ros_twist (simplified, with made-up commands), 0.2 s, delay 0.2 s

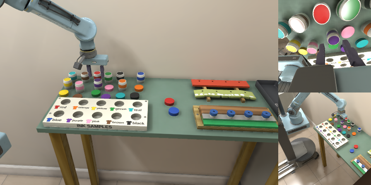R 474 -346 73, 0 0 -100, 18 -98 0, 43. Base. Camera -274 -748 535, 80 20 -56, 24 -97 0

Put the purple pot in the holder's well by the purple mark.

twist: {linear: {x: 0.000, y: 0.000, z: 0.000}, angular: {x: 0.00, y: 0.00, z: 0.00}}
gripper: {position: 0.043}
cmd_vel: {linear: {x: 0.000, y: 0.000}, angular: {z: 0.00}}
